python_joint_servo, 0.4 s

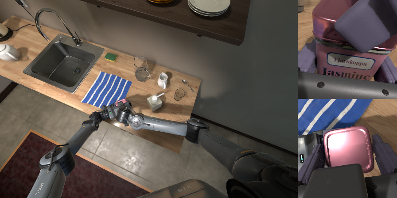R joints 27 4 -69 81 14 -67 48, 508 91 122, 60 11 -79, 17 -99 0, 83. L joints 39 22 -94 36 10 62 -131, 508 84 53, 17 -97 -17, -99 -17 0, 79. Torso joints 786. Base. Camera 214 -15 881, 35 -10 -93, -28 -96 0
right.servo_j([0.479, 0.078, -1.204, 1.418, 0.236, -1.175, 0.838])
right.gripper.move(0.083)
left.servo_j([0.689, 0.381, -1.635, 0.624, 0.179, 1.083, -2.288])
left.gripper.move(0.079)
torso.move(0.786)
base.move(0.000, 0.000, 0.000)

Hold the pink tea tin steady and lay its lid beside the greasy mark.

right.servo_j([0.487, 0.088, -1.183, 1.499, 0.230, -1.247, 0.819])
right.gripper.move(0.068)
left.servo_j([0.687, 0.379, -1.635, 0.618, 0.178, 1.083, -2.288])
left.gripper.move(0.065)
